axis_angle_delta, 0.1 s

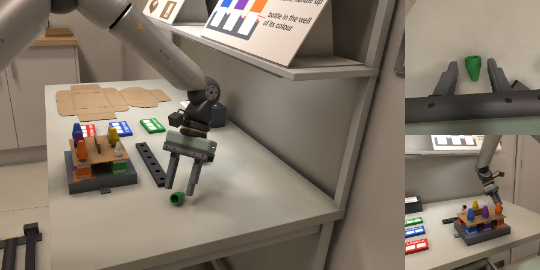R 530 -40 39, -35 -29 -89, -66 76 1, 44. Base. Camera 292 -695 465, 37 84 -39, 92 -38 5

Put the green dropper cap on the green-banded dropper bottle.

position: -0.3 -0.1 -1.7; gripper: 4.0
